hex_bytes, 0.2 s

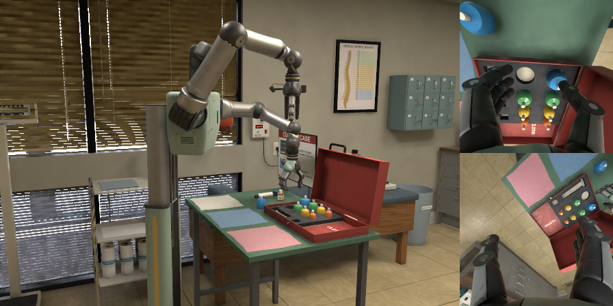R 260 97 1610, 0 100 0, 17 0 98, 126, tips 0 -75 145, 23 74 147, 0 74 147, -23 74 147. L 335 496 2010, 1 100 1, 93 -1 37, 77, tips 0 48 145, 23 -47 147, 0 -46 147, -23 -47 147. Base. Camera 631, 0 15 99, 100 0 0

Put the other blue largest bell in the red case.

80080080080080080000080080080080080080080080080080080080092F6317D88057E57E362F800800800800800800800800800800800800800800800
